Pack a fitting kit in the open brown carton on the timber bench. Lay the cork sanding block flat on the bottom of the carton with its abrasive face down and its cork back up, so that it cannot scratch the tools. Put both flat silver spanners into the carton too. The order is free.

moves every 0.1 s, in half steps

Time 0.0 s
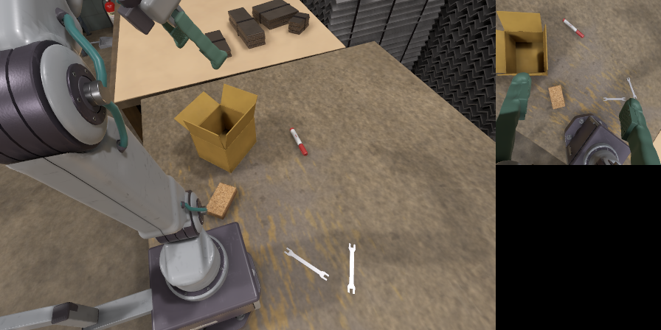C553 R477557360538589527565495425100

R500500500500500500497
R499514501504508504500
R495538503509522511497
R490564505514538520500
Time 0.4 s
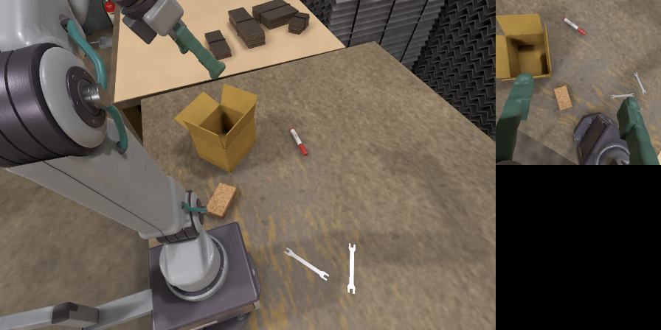C553 R476563361536589527556502417095

R486586506520552529497
R485600505523560531500
R485602505520564531500
R485600502517564532500
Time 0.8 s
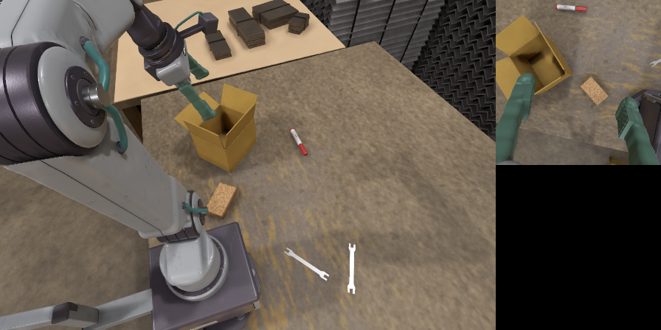C553 R473584362527593527511524404092

R486598501514566532500
R484596499510568531500
R483596498506568529497
R484594497502568528500
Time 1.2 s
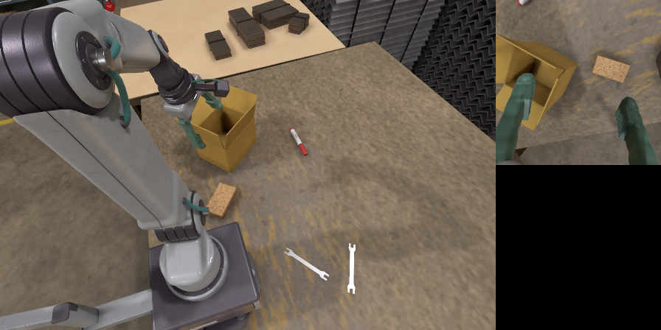C553 R470606362518596521457527414090

R487590494497570527500
R485588492494570524500
R485588489490570520500
R485586487487572518500
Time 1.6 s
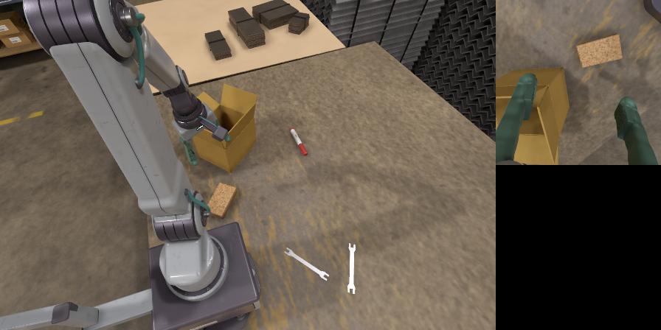C553 R467626360509599507415511448089

R486586485485572516500
R486586485484570512500
R486588482482570508500
R488594481481570507500
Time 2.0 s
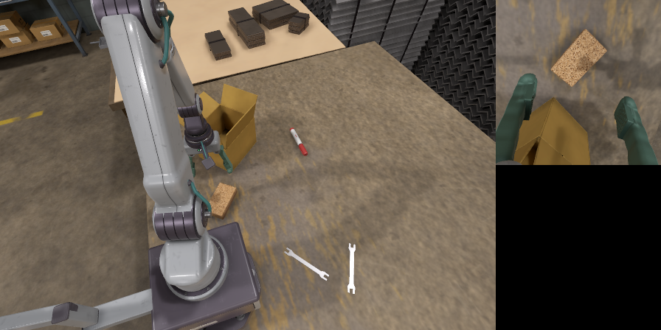C553 R464646356500600492400500499089

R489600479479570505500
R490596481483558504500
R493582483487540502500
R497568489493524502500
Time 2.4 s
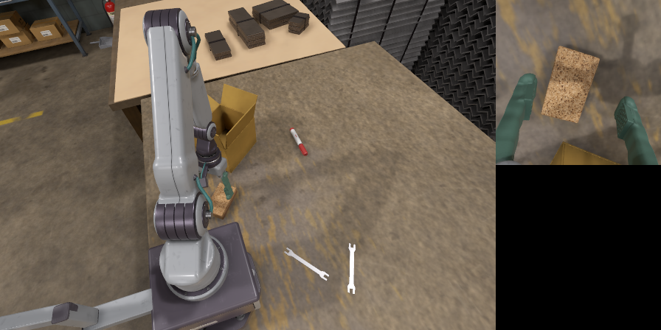C553 R462666353492598481407500537089

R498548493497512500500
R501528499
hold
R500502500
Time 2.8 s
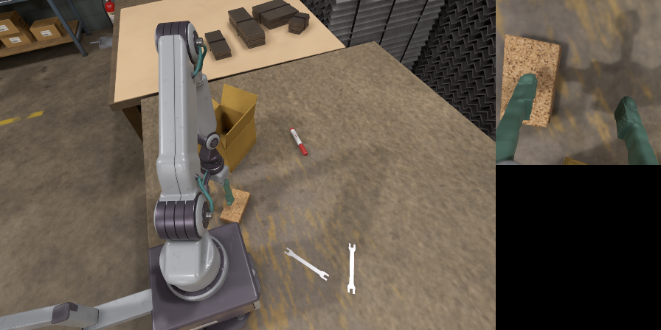C553 R462671352492598481408500540089

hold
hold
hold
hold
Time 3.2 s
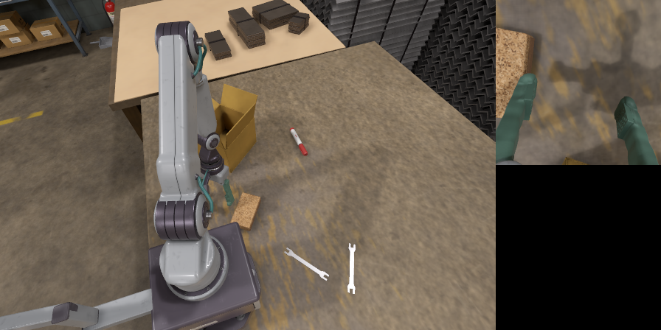C553 R462671352492598481408500540089

R521496492496498502500
R547494480495498503500
R571494472495498503500
R582498469493496502500
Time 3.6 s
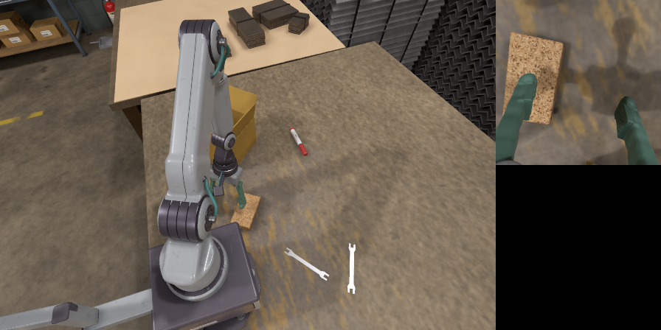C553 R474670348490597477408499538089

R575502470494498500500
R560506475497498500500
R532506486497498500500
hold
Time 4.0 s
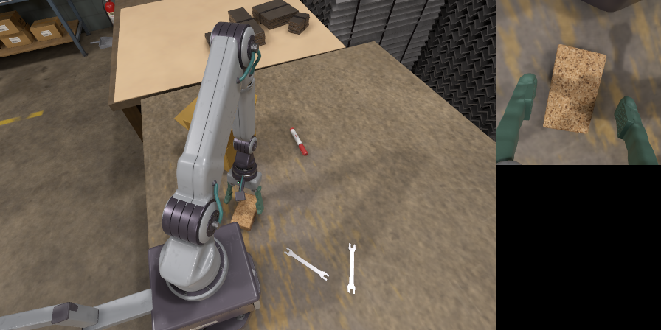C553 R485671343489596474407500537089

R500500500
hold
R500502500
R503514500500496500500
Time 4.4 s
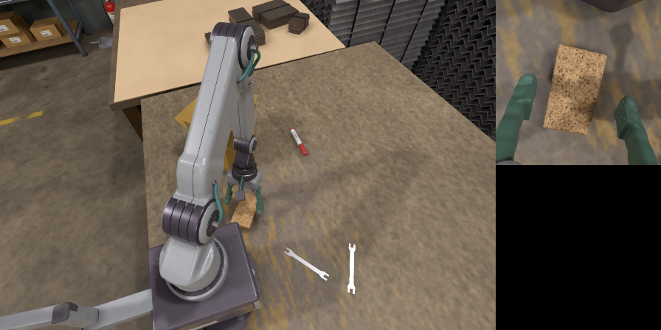C553 R485671343490596474407500537089

R507528501500492500500
R504536501
R501538501
R500530500
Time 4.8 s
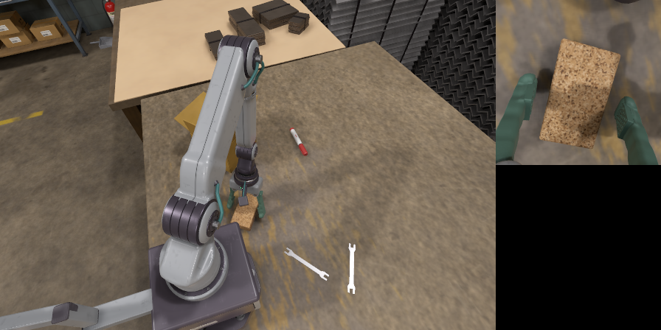C553 R485679344491596474406500534089

R500518500
R500508500
hold
hold
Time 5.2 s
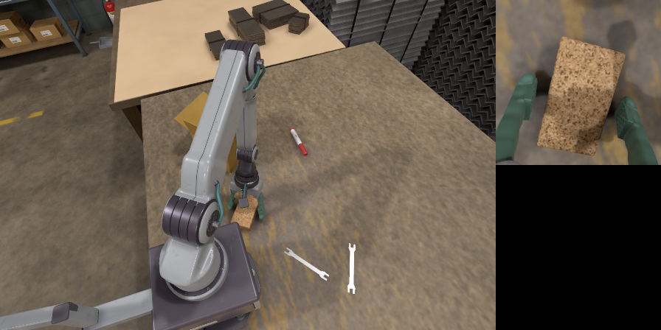C553 R485681344491596474406500534089

R500500500500500500461
hold
hold
hold
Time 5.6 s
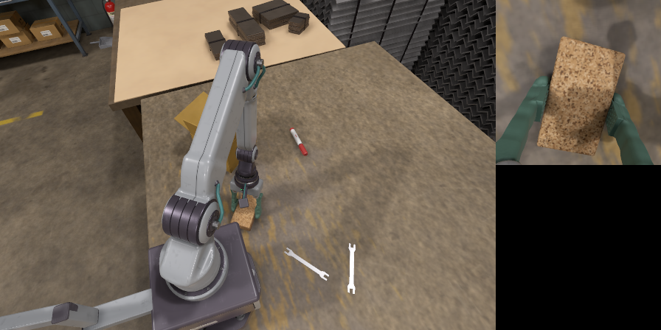C553 R485681344491596474406500534061

hold
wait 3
R500492500
R500480500
R500458506501500499500
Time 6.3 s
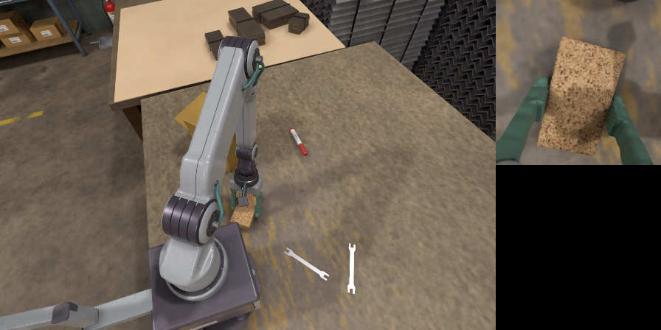C553 R485678344491596474406500534061

R501432511504502498500
R503406524507504498500
R505390537510504498500
R505384548514504499500
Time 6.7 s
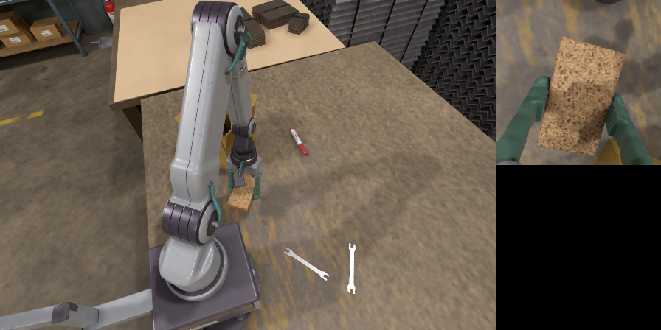C553 R486656350492598481407499536061

R502384555516506501500
R498386562514504502500
R494392570513502504500
R485404583509498505500
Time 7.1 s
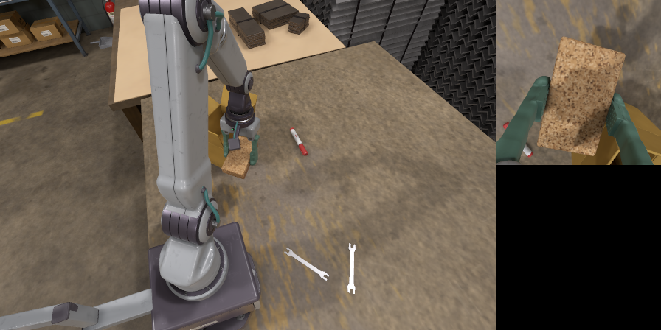C553 R485632364490599491408494538061

R475420593502494507500
R466446598493492505500
R457470599489492503500
R456488594487492502500
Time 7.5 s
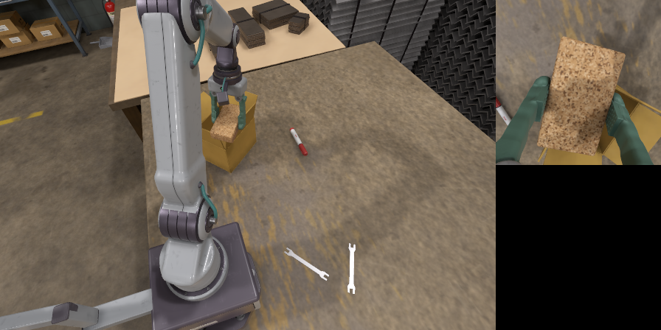C553 R477621385488598485406493533061

R455502589487492499500
R454516582487492496500
R455524575488490495500
R462526560493490496500
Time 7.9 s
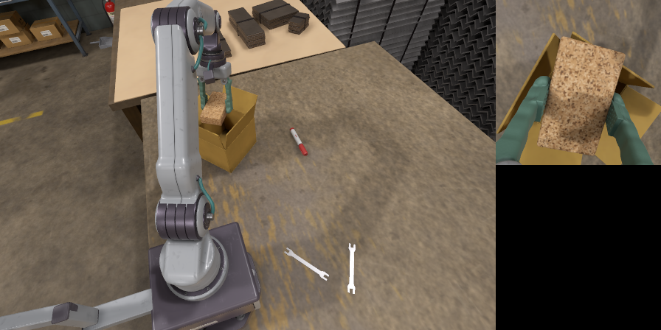C553 R467624402492596474404499526061

R473524543497492497500
R484514524499496499500
hold
hold
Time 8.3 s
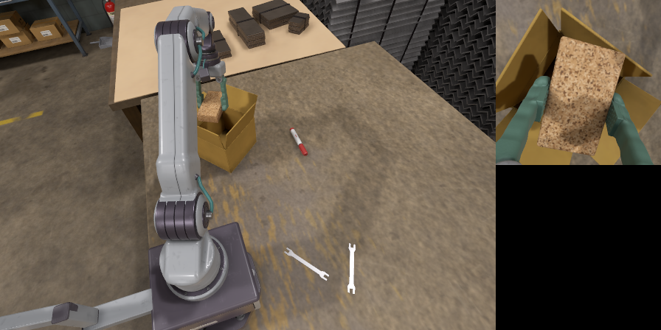C553 R464627406494596473403500524061

hold
R508520509
R511544518500502500500
R509570514
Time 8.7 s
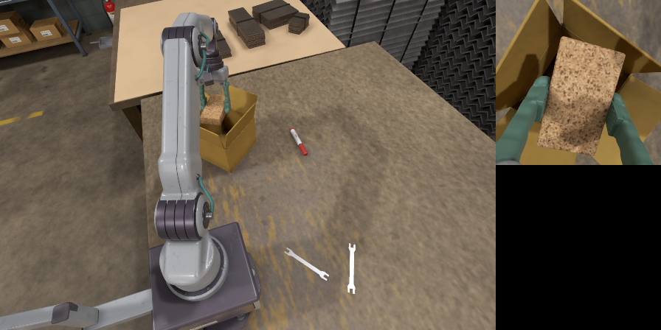C553 R466633408493596473403500525061

R505590507
R502602504
R501604501
R500602500
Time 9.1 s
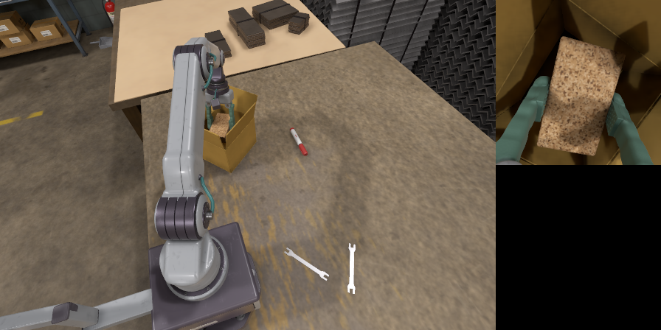C553 R466655409493596473403500525061

R499600499
R499594501
R499584501
R500560500
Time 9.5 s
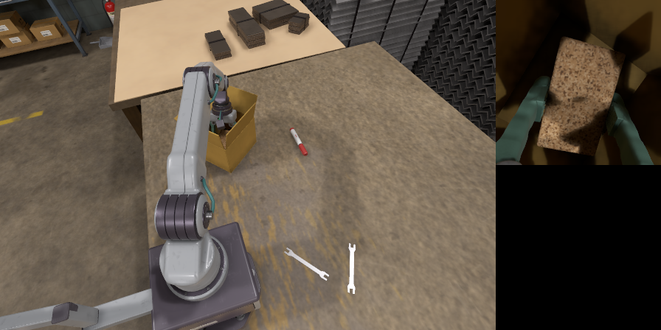C553 R466675409493596473403500525061

R500536500
R500520500
R500512500500500500511
hold
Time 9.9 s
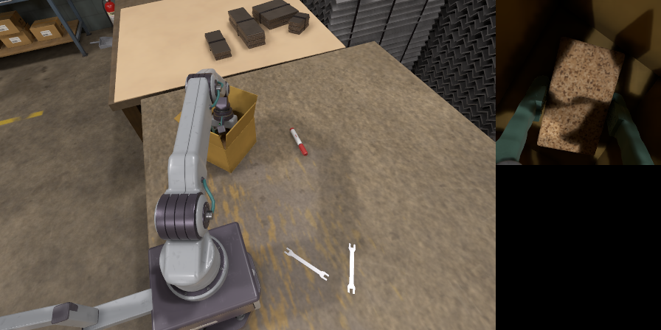C553 R466679409493596473403500525070

hold
hold
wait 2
R500486500
R500466500
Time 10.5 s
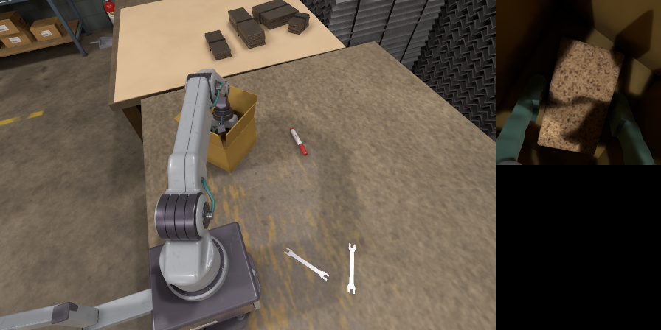C553 R466678409493596473403500525072

R500432500
R500402500
R500384500
R501378499500496500500
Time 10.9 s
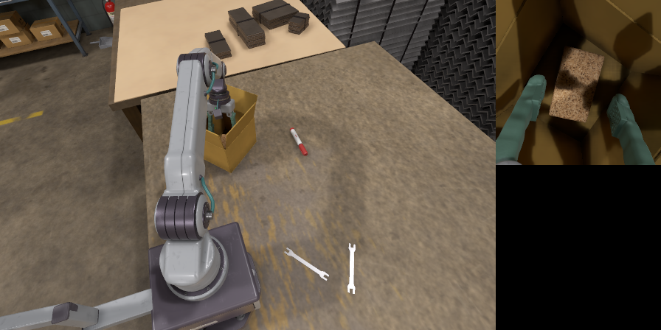C553 R466659409493596474403500525072

R504378487503480497500
R508382473507464493490
R524396452506458487500
R540412431503456484480
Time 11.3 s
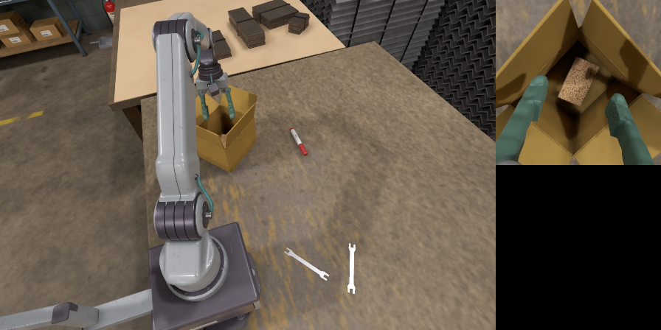C553 R469633403504597478400505503063

R555438415501464484500
R566466406498472485490
R571492400495480482500
R572512395492488482489
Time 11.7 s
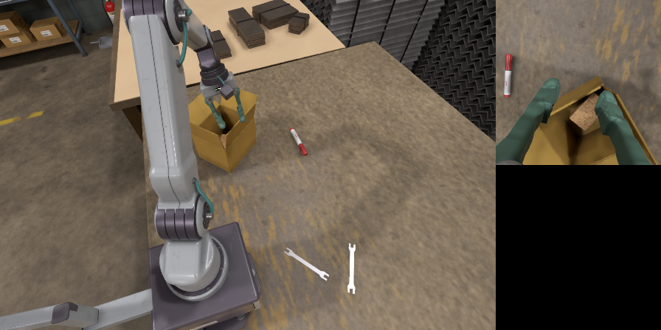C553 R482624382521596480403517480043

R569530396488494484500
R567540399486496485500
R565548400485498487500
R563552400482500487500
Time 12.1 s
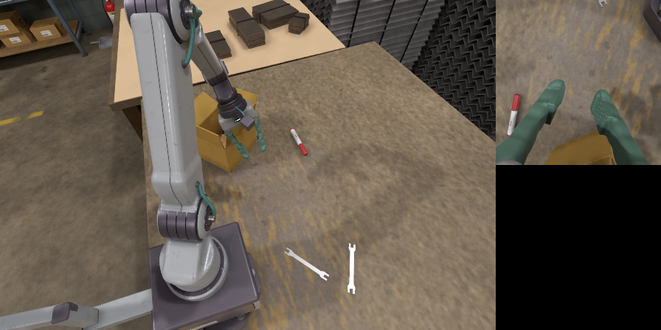C553 R497632360532591473407526475032

R560556400480498490500
R557558401477496496500
R554560401474494499500
R553562399472494502500
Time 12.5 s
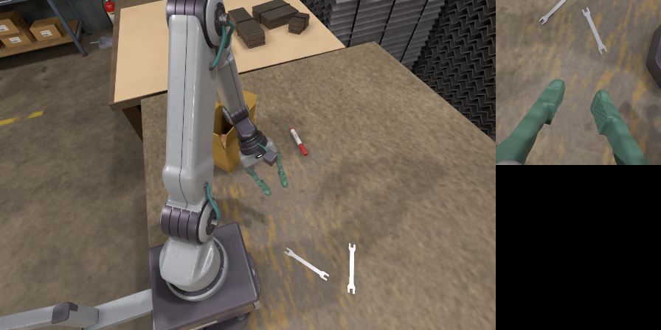C553 R510645338537584460409525467032

R550564400469492505500
R545566398469490507500
R541570400469488510500
R537574404472488510500
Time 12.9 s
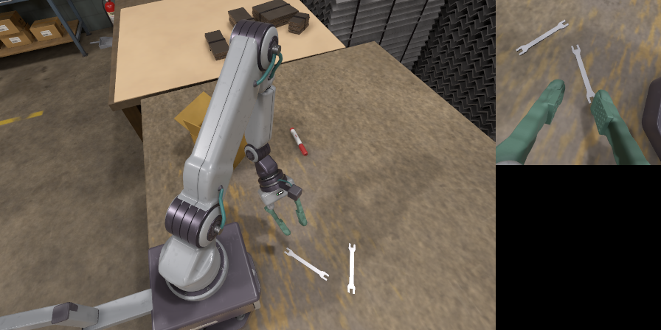C553 R520659317537575444411511456032

R531580415478488510500
R522582431486488509500
R513566458493494505500
R505544483
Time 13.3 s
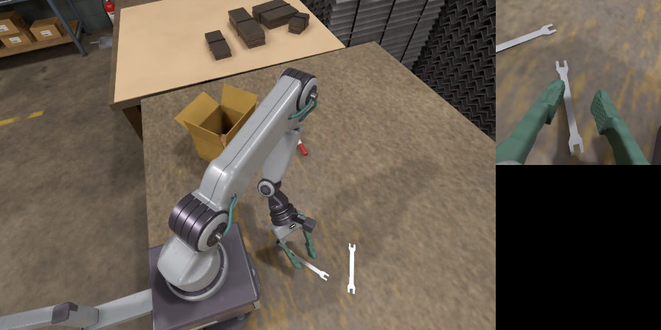C553 R526674302537570439414500449032

R503522497500500500500
R500506500
hold
hold
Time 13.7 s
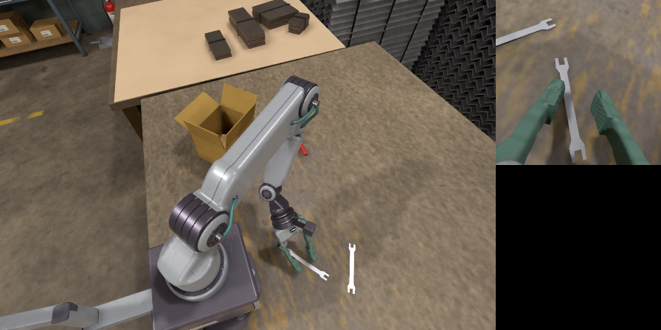C553 R526677302537570439414500449032

R500502500500500500475
R503504500
R506508500
R507508498
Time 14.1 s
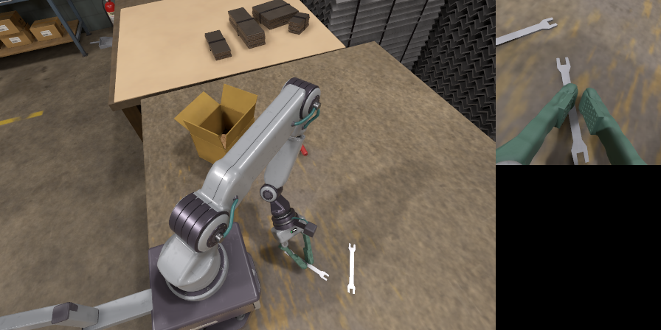C553 R527678302537570438414500449005

R507508498
R507510501
R504510501
R500510500
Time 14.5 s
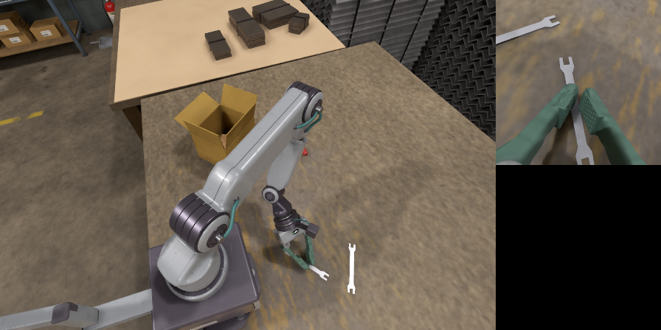C553 R528680301537569438414500449005

R500512500
R500512500
R500500500
hold
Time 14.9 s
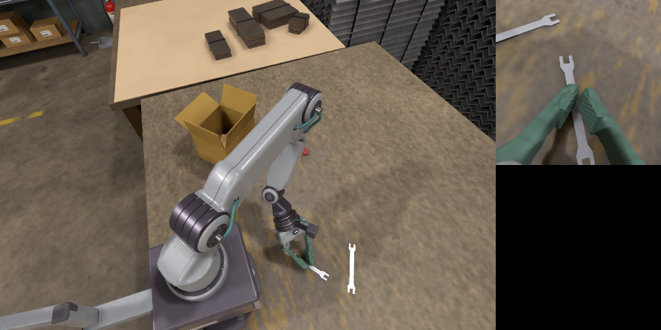C553 R528680302537570439414501449004

hold
hold
hold
hold
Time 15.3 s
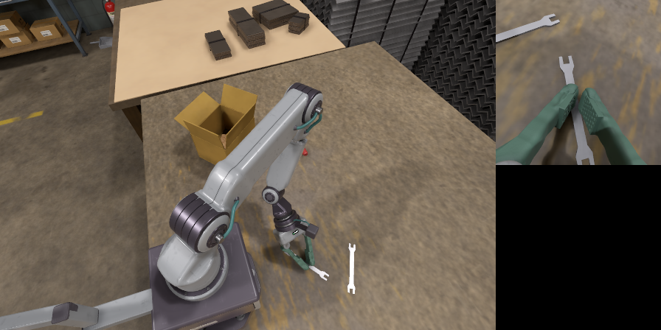C553 R528681301537570438414500449004

R500502500
R500504500
hold
hold
R499504504501500501500
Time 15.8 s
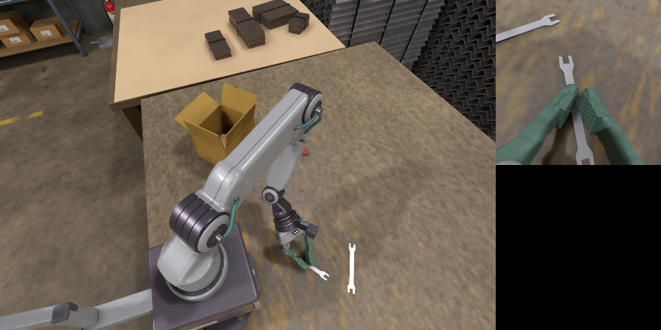C553 R528681301537569438414500449003

R496504513506500505500
R491504525512500508500
R489504530515500508500
R488506537518500510500
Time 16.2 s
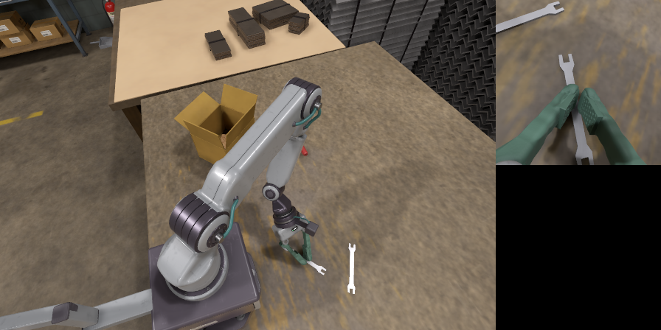C553 R526681306534575443414500449002

R485506543519500512500
R484506548521500513500
R482506551522500514500
R482506553521500513500
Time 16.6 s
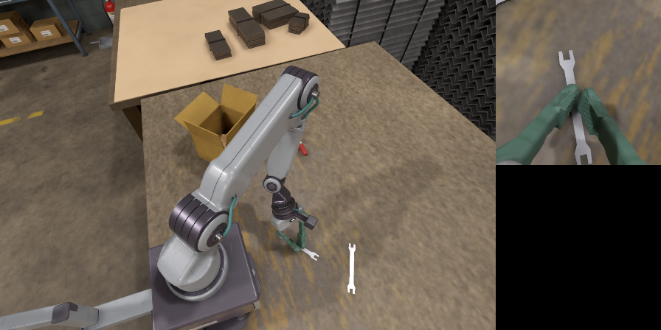C553 R523681315527585455414500449002

R482506553521500513500
R483506552522500512500
R483504552522500512500
R483504549519500512500
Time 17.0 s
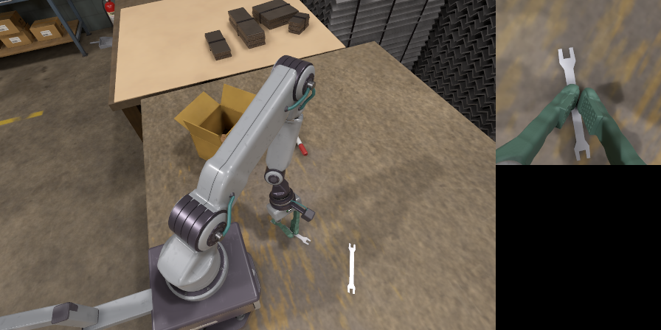C553 R519682326519593469414500449002

R485504543515500511500
R489504533512500508500
R493504526509500505500
R495504517507500504500
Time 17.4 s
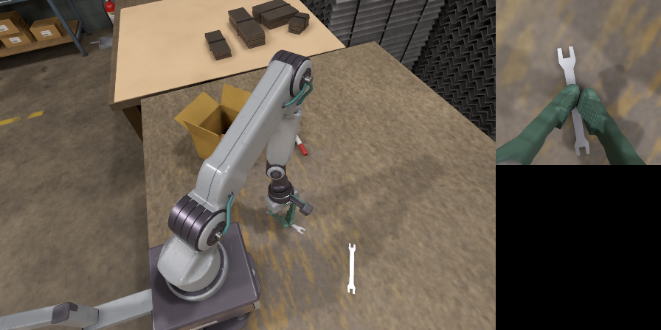C553 R517682334514596477414500449002

hold
hold
hold
R500494500
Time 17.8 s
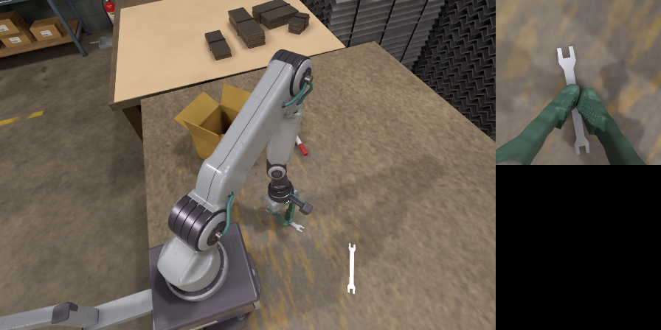C553 R516682334513597479414500449002

R499488501500496500518
R497488506504474504500
R495490512507452507524
R495494512509448508500
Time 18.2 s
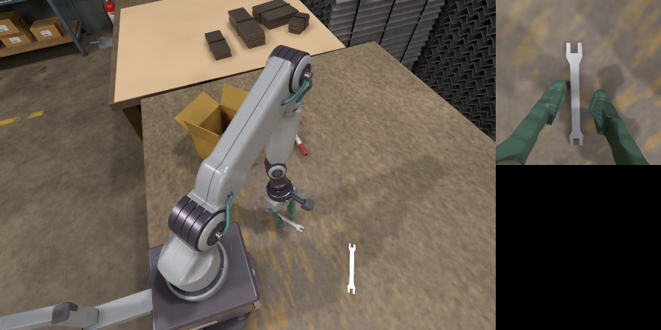C553 R516680336514598484425500434032

R493496510509454508500
R496498507506472505500
hold
hold
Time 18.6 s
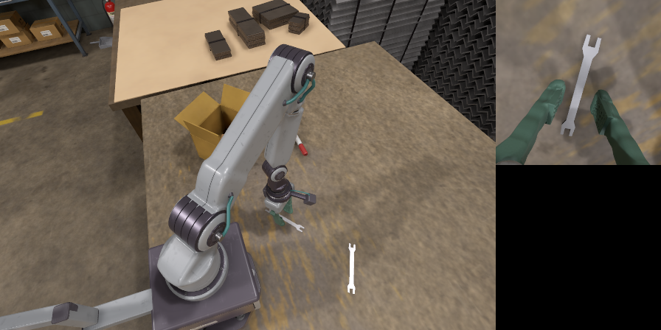C553 R515679337513599491442500419032

hold
R500508497
R500516497
R500516497
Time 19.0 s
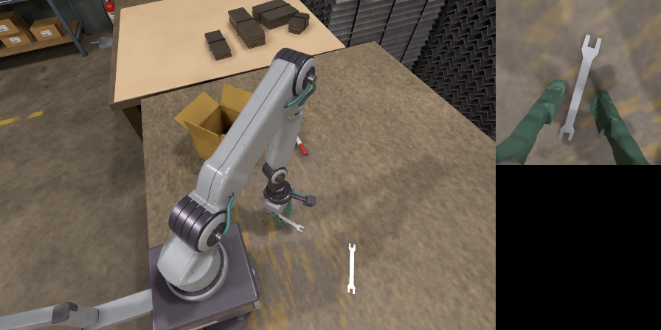C553 R515681337513599491442500419032

R500512500
R500510500
R500512500
R500514500500500500490
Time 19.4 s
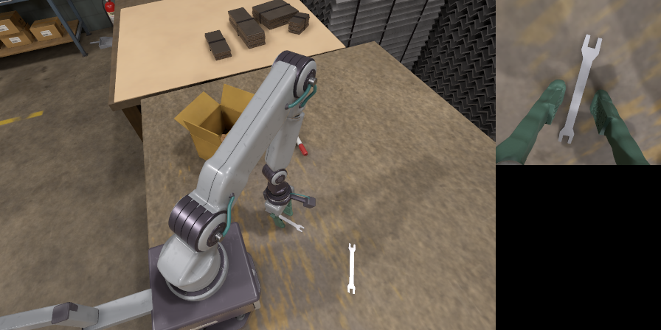C553 R515682337513599491442501419031

R500514500500500500490
R500514500499500499490
R500512500499500499490
R500512500499500501490
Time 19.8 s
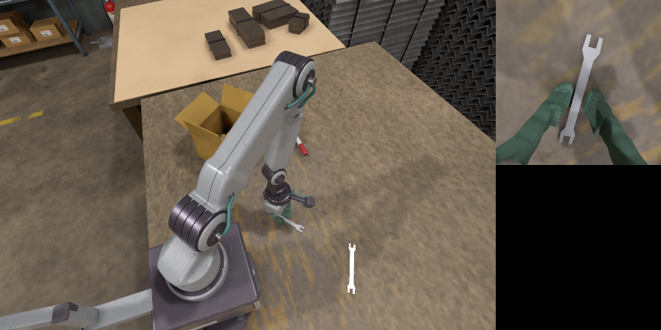C553 R515682337513599491442501419015

R500512500499500501494
hold
R500510500500500500494
R500510500500500500504
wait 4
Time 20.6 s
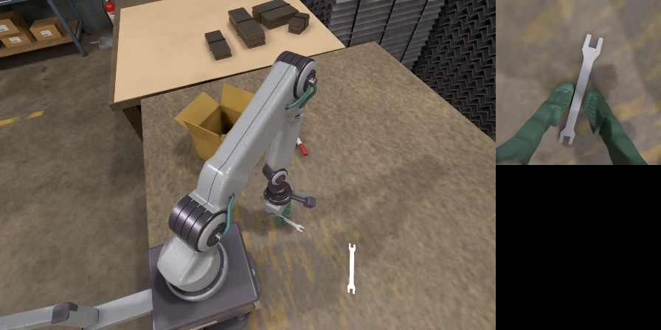C553 R515683337513599491442500419014

R500498497
R500482500499498499500
R499456510500492497500
R497438524500482497500
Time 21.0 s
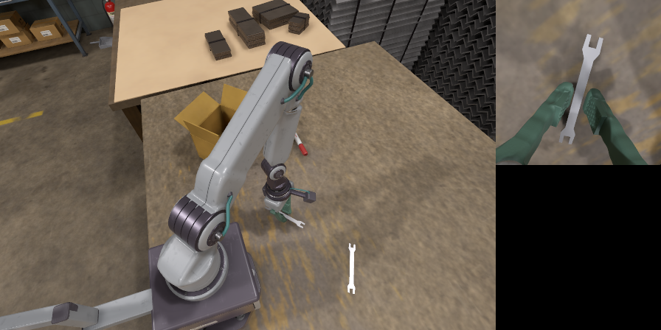C553 R515676339514599492445501416014

R495430541501470496500
R492430554501462493500
R488432559502456491500
R484434563504450490500
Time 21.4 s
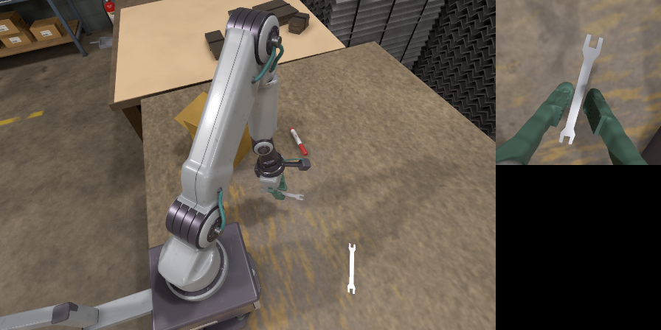C553 R512661350522598498473505404014

R481434563504448487500
R478436561501448484500
R476438559501446484500
R475438558498448485500
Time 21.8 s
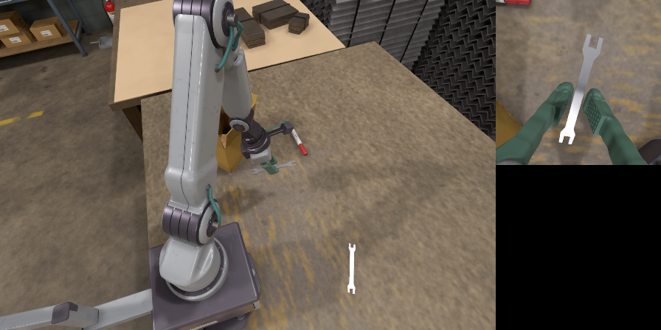C553 R507647364531595510513506401014

R473440557496450486500
R470442554496452486500
R469444556495454488500
R468446554491456489500
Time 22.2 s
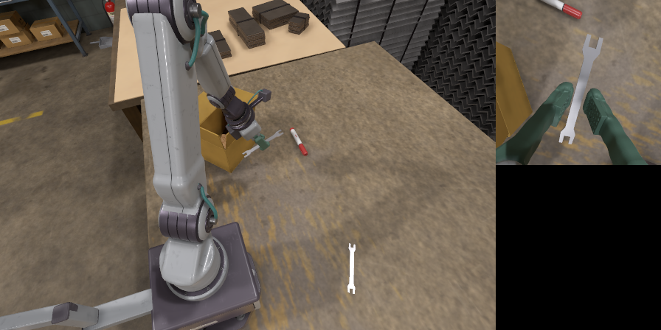C553 R500634376536592518546499411014

R462450554488458492500
R458454556488458495500
R450460562486458501500
R439470571483458507500
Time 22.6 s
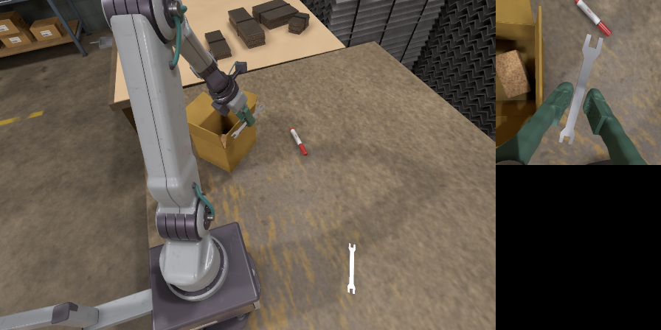C553 R490624389531593519571490431014

R428490580484460515500
R418512585484462524500
R422524578489468525500
R440526561493478520500
